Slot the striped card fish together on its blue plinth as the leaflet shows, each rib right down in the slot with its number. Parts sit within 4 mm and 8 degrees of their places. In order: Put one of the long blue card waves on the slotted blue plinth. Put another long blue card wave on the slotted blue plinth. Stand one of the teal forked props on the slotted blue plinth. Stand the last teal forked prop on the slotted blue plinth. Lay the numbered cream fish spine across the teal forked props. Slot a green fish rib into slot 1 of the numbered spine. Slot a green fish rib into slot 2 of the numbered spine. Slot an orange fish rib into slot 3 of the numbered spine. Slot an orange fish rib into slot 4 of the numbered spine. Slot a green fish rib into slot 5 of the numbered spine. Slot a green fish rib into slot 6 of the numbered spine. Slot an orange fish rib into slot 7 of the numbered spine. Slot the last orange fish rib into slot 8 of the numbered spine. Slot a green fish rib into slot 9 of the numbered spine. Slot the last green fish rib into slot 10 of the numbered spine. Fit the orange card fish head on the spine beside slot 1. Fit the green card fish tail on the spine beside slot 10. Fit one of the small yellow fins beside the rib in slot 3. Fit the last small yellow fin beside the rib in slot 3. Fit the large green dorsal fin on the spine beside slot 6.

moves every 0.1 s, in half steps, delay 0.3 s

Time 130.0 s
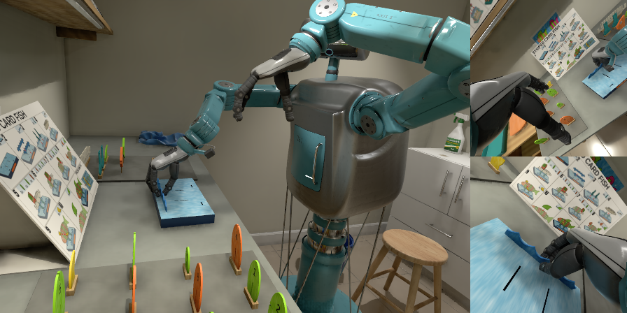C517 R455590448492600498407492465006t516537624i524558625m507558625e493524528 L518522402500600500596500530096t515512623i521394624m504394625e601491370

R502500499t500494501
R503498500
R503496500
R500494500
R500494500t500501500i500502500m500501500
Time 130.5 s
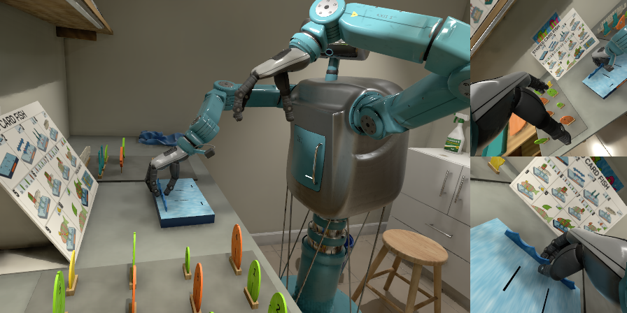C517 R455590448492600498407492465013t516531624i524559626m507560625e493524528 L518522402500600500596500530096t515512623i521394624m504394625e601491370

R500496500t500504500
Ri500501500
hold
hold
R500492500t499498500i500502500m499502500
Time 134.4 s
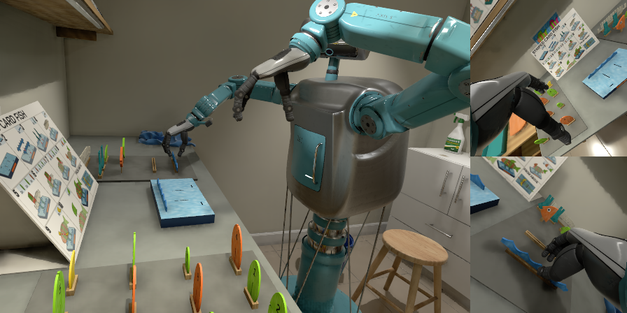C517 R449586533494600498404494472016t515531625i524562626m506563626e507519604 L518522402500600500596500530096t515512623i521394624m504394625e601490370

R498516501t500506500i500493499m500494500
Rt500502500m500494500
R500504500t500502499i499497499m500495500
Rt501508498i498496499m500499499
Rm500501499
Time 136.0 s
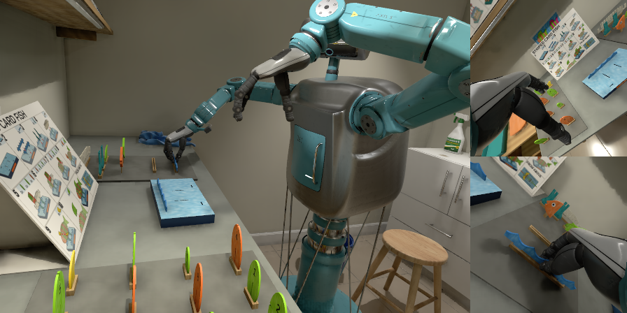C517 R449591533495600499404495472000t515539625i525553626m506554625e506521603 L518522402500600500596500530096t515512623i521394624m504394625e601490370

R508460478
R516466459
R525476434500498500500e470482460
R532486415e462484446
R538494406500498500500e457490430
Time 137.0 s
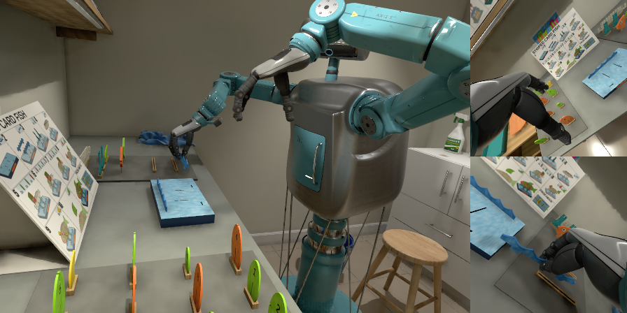C517 R460580504494600498405494470000t515539625i524552626m506555625e495515584 L518522402500600500596500530096t515512623i521394624m504394625e601491370

R540496402
R540498402500498500500
R540496402500498500500e498496397
R540496402500496500500
R536502413
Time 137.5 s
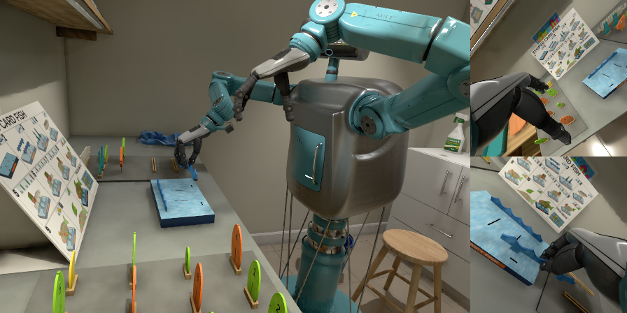C517 R470579478494600498406494468000t515539625i524552626m506555625e489516559 L518522402500600500596500530096t515512623i521394624m504394625e601491370

R530510428498498501500
R518518452
R510526474
R504524492
R502518499
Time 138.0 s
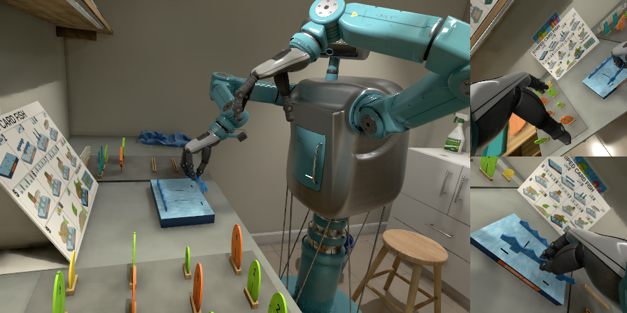C517 R478580458494600498406494466000t515539625i524552626m506555625e490517538 L518522402500600500596500530096t515512623i521394624m504394625e601490370

hold
hold
hold
hold
hold
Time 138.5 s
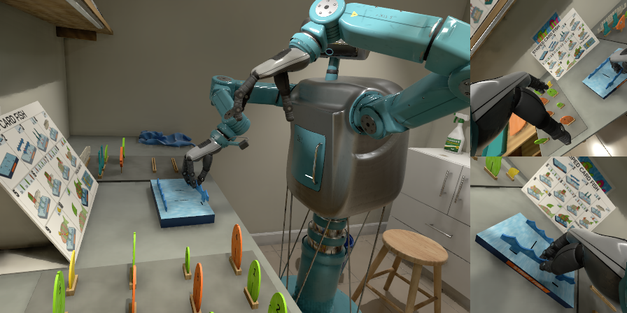C517 R479584457494600498406493466000t515539625i524552626m506555625e491519536 L518522402500600500596500530096t515512623i521394624m504394625e601490370

R500502500502504499500i499497499
R503502500503510498500
R506506501503516498500
R504508502503516498500
R503512500502512499500
R501514502
R501512502
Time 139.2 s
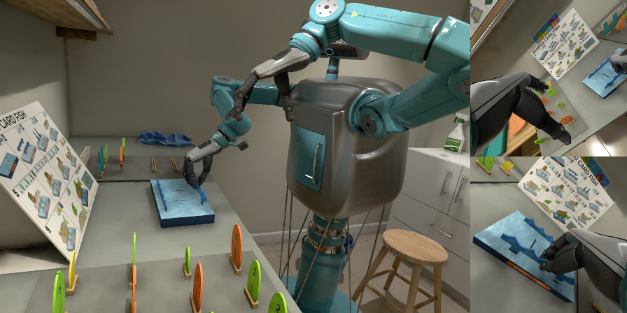C517 R479585457495600500403496475000t515539625i524553626m506555625e491520533 L518522402500600500596500530096t515512623i521394624m504394625e601490370

R500508500
hold
hold
R500500500
hold
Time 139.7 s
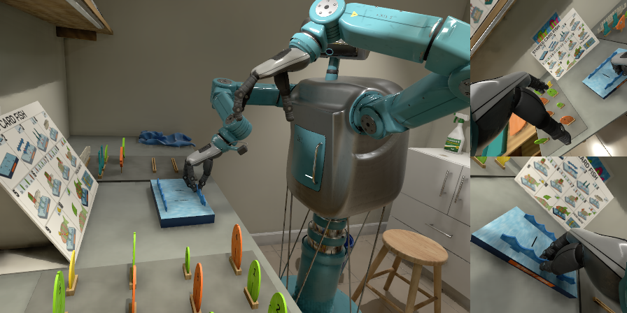C517 R479588457496600500403496477000t515539625i524553626m506555625e492522533 L518522402500600500596500530096t515512623i521394624m504394625e601490370

hold
R500504500
R500508500500500503500
R501508502
R501508502
R500504500498500501500
hold
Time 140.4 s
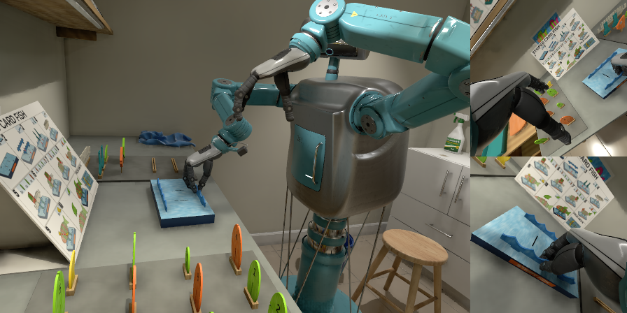C517 R479589457494600500403495477000t515539625i524553626m506555625e492522532 L518522402500600500596500530096t515512623i521394624m504394625e601490370

hold
Rt501505498i499497499
Rt500502500i500499500m500499500
Rt500499500i500501500m500501500
Rt500499500i500501500m500502500
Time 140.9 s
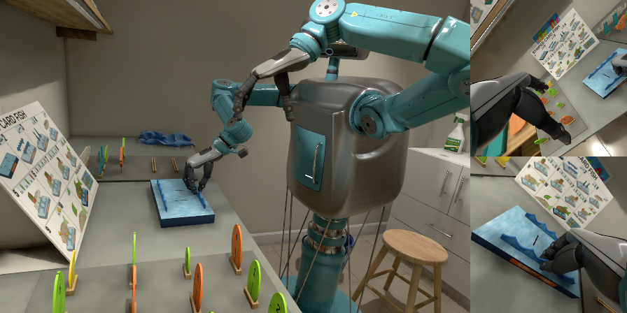C517 R480589457494600500403494477000t515539625i524553626m506555625e492523532 L518522402500600500596500530096t515512623i521394624m504394625e601490370

Rt500498500i500503500m500502500
Rt500498500m500503500
Rt500495500i500507500m500505500
Ri499506499
Rt501497499m500501500
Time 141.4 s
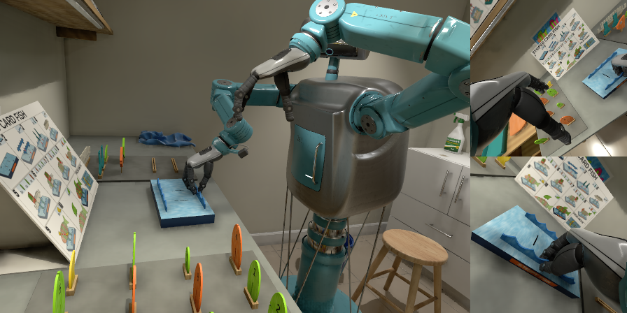C517 R480589457494600500403494477004t514537625i524555626m507557626e492523532 L518522402500600500596500530096t515512623i521394624m504394625e601490370

hold
Ri501500500
R500498500i500499500
R503496500
R503492500t500501500
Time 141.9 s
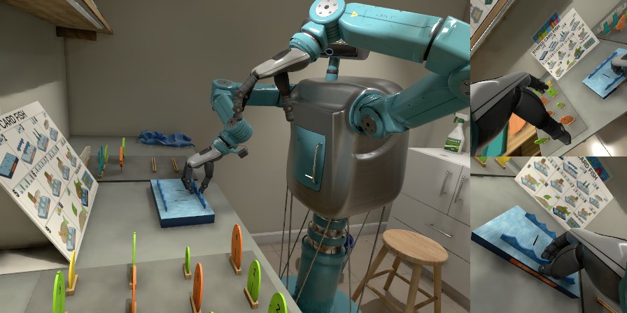C517 R480589457494600500403494477013t515533624i524561625m507560626e492523532 L518522402500600500596500530096t515512623i521394624m504394625e601490370

R500492500
hold
hold
hold
R500492500t500495500i500505500m500505500
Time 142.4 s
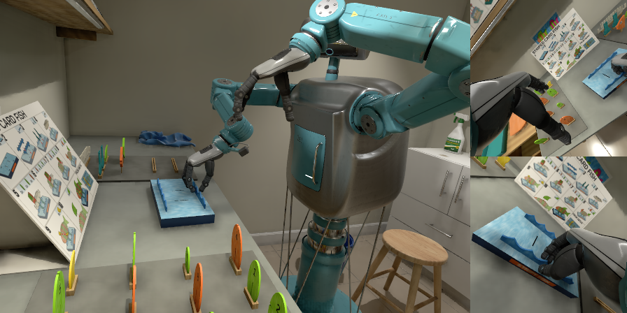C517 R480588457494600500403494477012t515534624i523560625m507560626e492522533 L518522402500600500596500530096t515512623i521394624m504394625e601490370

R501480502
R498462504
R495444509t500498500
R483428521
R473422534500498500500
R460430547
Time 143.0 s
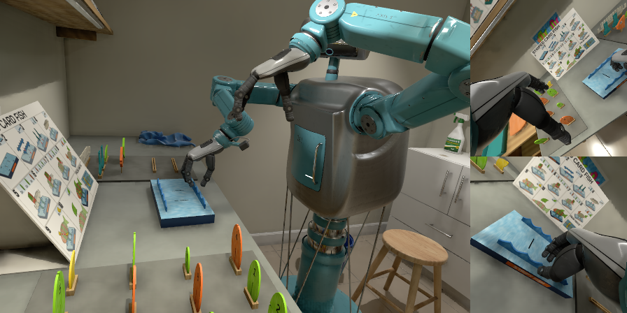C517 R479581458494600499403494477021t515529624i524565625m507565626e491518534 L518522402500600500596500530096t515512623i521394624m504394625e601490370

R451446557502498499500
R444468568502498499500
R436484574500498500500
R433496579500498500500
R431498580500496500500
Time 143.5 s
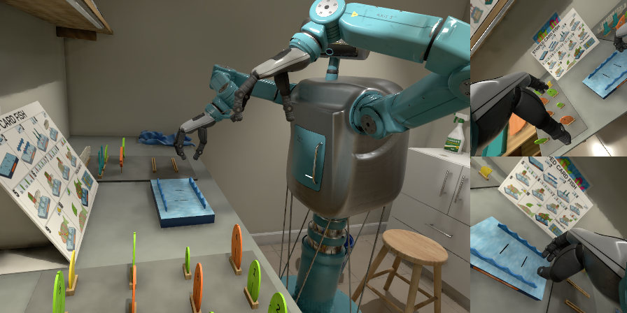C517 R469565471494600500403494475022t515529624i524565625m507565626e490509550 L518522402500600500596500530096t515512623i521394624m504394625e601490370

R431500580
R431500580500498500500
R431500580499498498500
R433500579
R436500577500498500500
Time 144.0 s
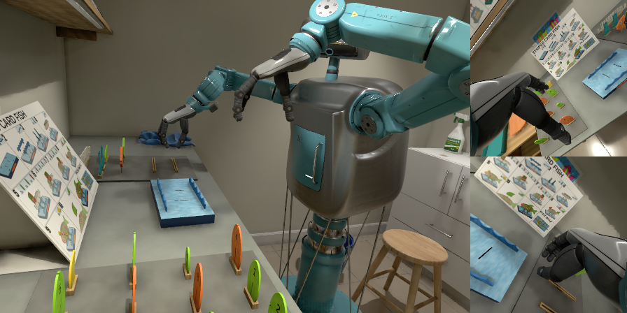C517 R451564492494600499404494473022t515529624i524565625m507565626e491510571 L518522402500600500596500530096t515512623i521394624m504394625e601490370

R442500569
R457500552498498501500
R472500532
R487500516
hold
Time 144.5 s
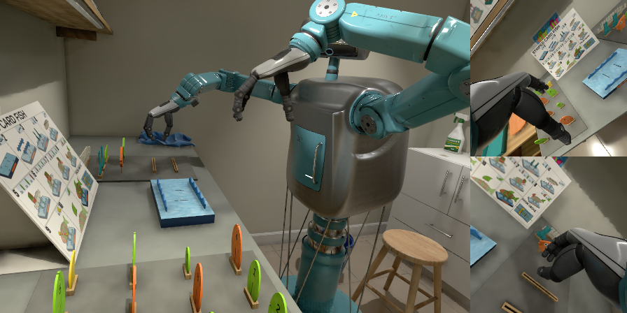C517 R436564510495600498405494471022t515529624i524565625m507565626e495512584 L518522402500600500596500530096t515512623i521394624m504394625e601490370

hold
hold
B504500500
B514503499
B527507498
R495504497 B540511498
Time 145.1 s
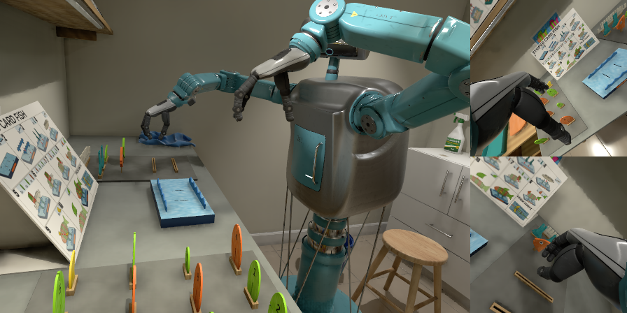C517 R434564512494600498405494471022t515529624i524565625m507565626e495513585 L518521402500600500596500530096t515512623i521394624m504394625e601490370

B550514498
B556515497
B557515497
B553515498
B546513498
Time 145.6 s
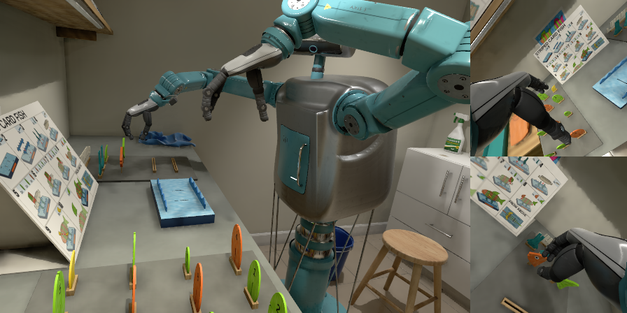C517 R414564502494600498404494472022t515529624i524565625m507565626e476513574 L497522390500600500596500529096t515512623i521394624m504394625e580490358

B536510498
B523506499
B509502499
hold
hold
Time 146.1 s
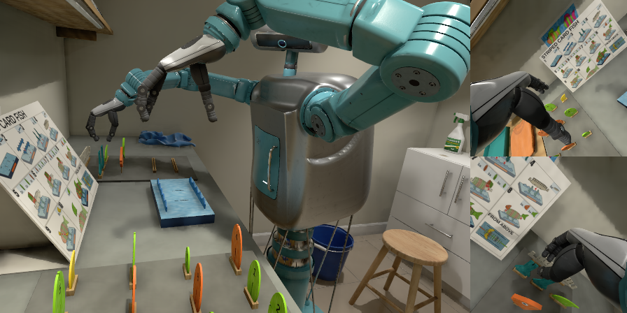C517 R394565490494600498404494472022t515529624i524565625m507565626e457513562 L475522378501600501596499528096t515512623i521394624m504394625e559490345

hold
hold
hold
hold
hold
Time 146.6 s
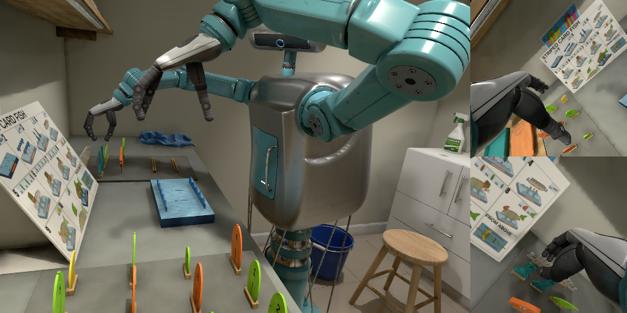C517 R394564490494600498404494472022t515529624i524565625m507565626e457513562 L476522379500600500596500528096t515512623i521394624m504394625e559490346

hold
R500506497
R499514493
R499526493
R498534494
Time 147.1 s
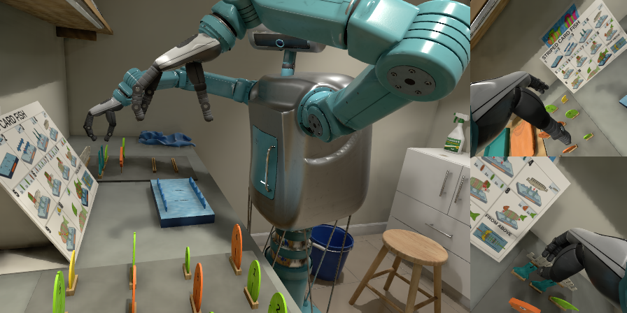C517 R394565490494600498404494472022t515529624i524565625m507565626e457513562 L476522379500600500596500528096t515512623i521394624m504394625e559490346

R498532497
R499522498
R500512500
hold
hold
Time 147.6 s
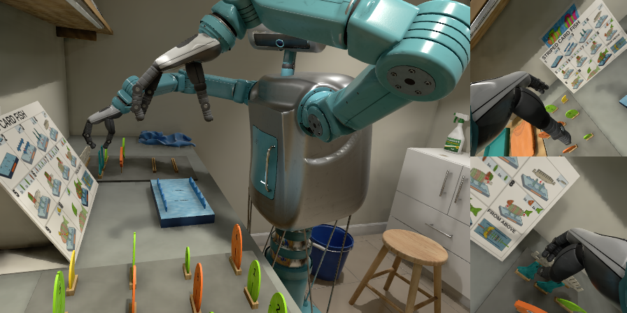C517 R394572489494600498404494472022t515529624i524565625m507565626e456516561 L476522379500600500596500528096t515512623i521394624m504394625e559490346

hold
hold
hold
R502498499
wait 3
R497506500500498500500t500505500i500495500m500494500
R497514500
R497522500t500505500i500495500m500494500
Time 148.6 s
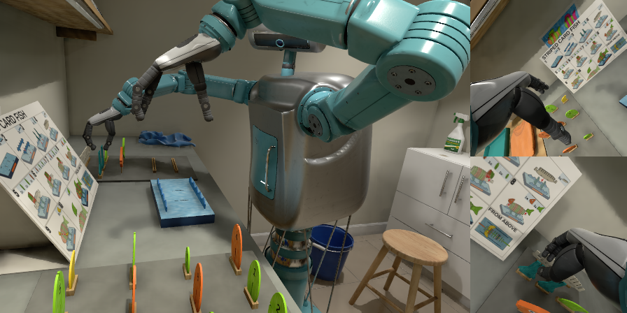C517 R394572489494600498404494472022t515529624i524565625m507565626e456516561 L476522379500600500596500528096t515512623i521394624m504394625e559490346

R497524500t500504500i500495500m500494500
R497522500t500504500i500495500m500494500
R499514498t500504500i500495500m500494499
R500506500t500504500i500495500m500495499
Rt500504500i500495500
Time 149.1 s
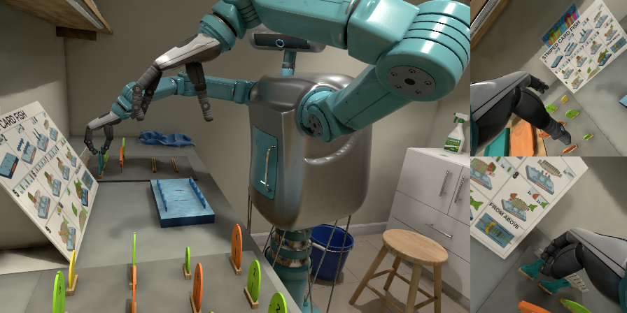C517 R393577489494600498404494471006t515535624i524557626m507556626e455518560 L476522379500600500596500528096t515512623i521394624m504394625e559490346

Rt500502499i500499499m500499499
R500502500t500503499m499498499
Rt500503498
Rt500505499i500498500m500496499
hold
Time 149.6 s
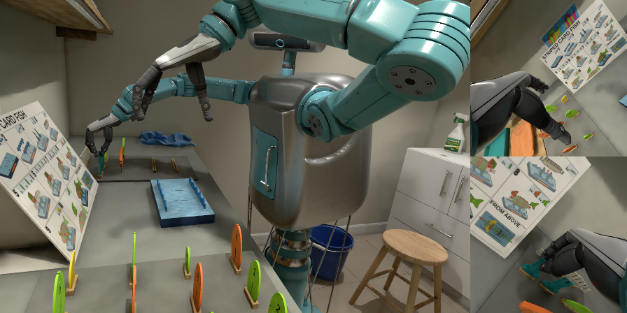C517 R393577489494600498404494471000t515537625i524553625m507553625e455519560 L476522379500600500596500528096t515512623i521394624m504394625e559490346

hold
hold
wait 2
R501498502
R503492500
R503484500
